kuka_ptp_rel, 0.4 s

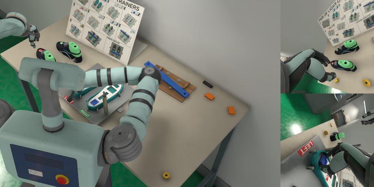R joints 102 30 -77 117 75 -90 76, 439 90 53, 30 -17 -94, 51 86 1, 15, tips 12 22 104, 12 62 106, 5 37 53. L joints 126 93 -92 117 110 -90 90, 521 298 212, -1 0 -100, -98 -20 1, 31, tips 13 -18 104, 18 -61 105, 3 -61 105. Torso joints 164. Base. Camera -444 -414 1195, 62 15 -77, 24 -97 1

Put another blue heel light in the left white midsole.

R: PTP_REL {A1 4.23, A2 8.73, A3 5.30, A4 2.99, A5 9.76, A6 0.50, A7 -5.44}
R: GRIP(23.5)
R: SET_thumb({thumb_x -0.5, thumb_y 0.0, thumb_z 0.0})
R: SET_index({index_x 0.0, index_y -1.5, index_z 0.0})
R: SET_middle({middle_x 0.0, middle_y 0.2, middle_z 5.4})
L: PTP_REL {A1 -0.03, A2 -0.12, A3 -0.02, A4 -0.07, A5 -0.03, A6 0.01, A7 0.03}
